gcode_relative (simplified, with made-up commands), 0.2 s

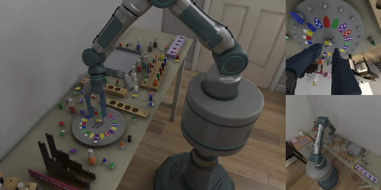R 360 434 880, -39 26 -88, -73 -68 12, 34. Base. Camera -248 969 1672, 46 -61 -64, -78 -63 5

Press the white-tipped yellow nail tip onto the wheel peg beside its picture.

G91 G1 X-0.6 Y1.4 Z-2.0 A-8.4 B-7.0 C-2.5 S33.6
